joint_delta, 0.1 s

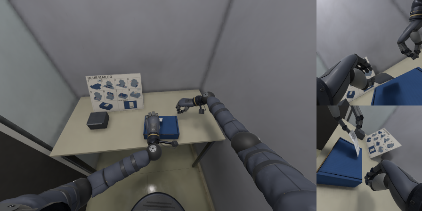R joints 51 17 -38 43 86 -65 -76, 657 -120 128, 6 20 -98, 28 94 21, 0, tips 15 42 123, 22 52 126, 4 50 125, -12 51 122, -28 53 109. L joints 15 16 -59 100 -63 -66 85, 545 42 184, 76 7 -65, -64 -9 -76, 22, tips 15 -28 124, 21 -65 125, 4 -65 126, -13 -65 122, -28 -67 109. Torso joints 816. Base. Camera 130 4 747, 69 4 -73, 5 -100 0

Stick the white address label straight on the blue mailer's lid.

R500500500500500500500501t500502499i500497499m500500500r500500500l500500500 L512447494445463482513501t500500500i500500501m500500500r500500500l500500500 B500500500
